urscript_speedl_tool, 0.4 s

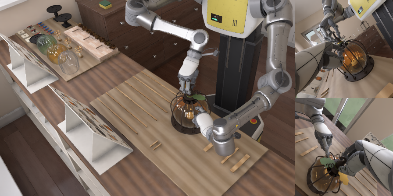R 102 902 986, 0 100 1, -62 0 -79, 19, tips 15 31 134, 26 68 135, 6 65 135, -11 46 60. L 135 1013 874, -22 81 55, 31 59 -74, 0, tips 27 -85 102, 31 -118 131, 5 -44 71, -11 -41 63. Base. Camera 1903, -7 69 72, 99 10 0

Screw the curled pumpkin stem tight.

speedl(in_tool([0.002, 0.001, -0.011, 0.00, 0.00, 0.07]), a=5) # right
rq_move(199) # right
set_thumb([-0.001, -0.011, -0.001]) # right
set_index([0.000, 0.011, 0.000]) # right
set_middle([0.000, 0.011, 0.000]) # right
set_ring([0.000, 0.000, 0.000]) # right
speedl(in_tool([0.000, 0.000, 0.000, 0.00, 0.00, 0.00]), a=5) # left
rq_move(255) # left
set_thumb([0.000, 0.000, 0.000]) # left
set_index([0.000, 0.000, 0.000]) # left
set_middle([0.000, 0.000, 0.000]) # left
set_ring([0.000, 0.000, 0.000]) # left
set_base([0.000, 0.000, 0.000])
